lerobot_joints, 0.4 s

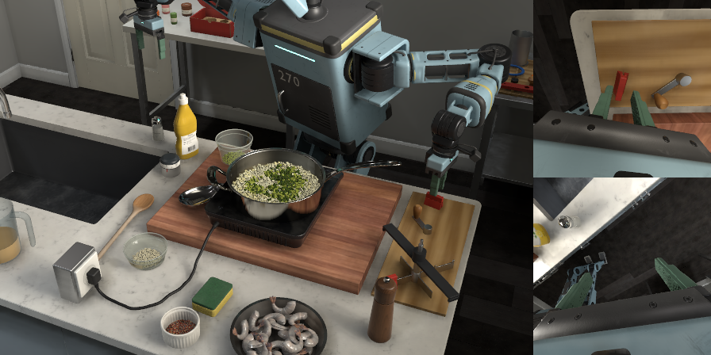R joints 27 105 4 111 110 -98 22, 339 -486 249, 0 0 -100, 0 -100 0, 110. L joints 96 136 -93 132 -91 77 -85, 119 553 74, 1 0 -100, 99 14 1, 33. Torso joints 480. Base. Camera 1527 1280 1152, -58 -59 -57, -71 70 0
{"right_j1.pos": 26.7, "right_j2.pos": 105.2, "right_j3.pos": 4.3, "right_j4.pos": 111.4, "right_j5.pos": 109.6, "right_j6.pos": -98.0, "right_j7.pos": 22.0, "right_grip.pos": 100, "left_j1.pos": 96.4, "left_j2.pos": 135.8, "left_j3.pos": -93.0, "left_j4.pos": 132.3, "left_j5.pos": -91.1, "left_j6.pos": 77.4, "left_j7.pos": -85.4, "left_grip.pos": 30, "t1.pos": 479.8, "forward.pos": 0.0, "left.pos": 0.0, "turn_left.pos": 0.0}

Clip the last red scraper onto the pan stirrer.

{"right_j1.pos": 26.9, "right_j2.pos": 105.2, "right_j3.pos": 4.3, "right_j4.pos": 111.4, "right_j5.pos": 109.6, "right_j6.pos": -98.1, "right_j7.pos": 22.0, "right_grip.pos": 100, "left_j1.pos": 97.3, "left_j2.pos": 135.1, "left_j3.pos": -98.9, "left_j4.pos": 132.0, "left_j5.pos": -95.3, "left_j6.pos": 73.6, "left_j7.pos": -84.7, "left_grip.pos": 30, "t1.pos": 479.1, "forward.pos": -0.2, "left.pos": 0.1, "turn_left.pos": 0.0}
